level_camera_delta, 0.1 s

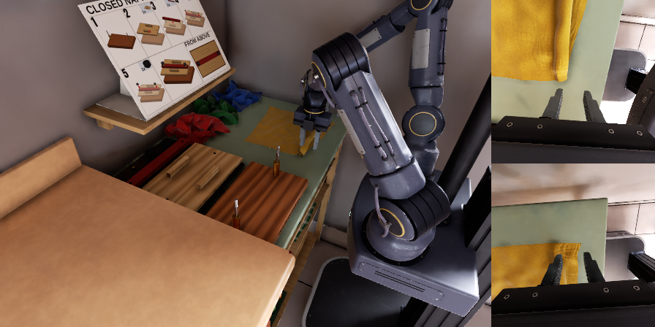R 355 628 1151, 0 100 0, 89 0 -45, 36. L 221 613 909, 2 100 2, 89 0 -45, 35. Base. Camera 680, 1 61 79, 100 -1 0

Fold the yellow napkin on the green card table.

R467499516 L474501515501500499500 B500500500
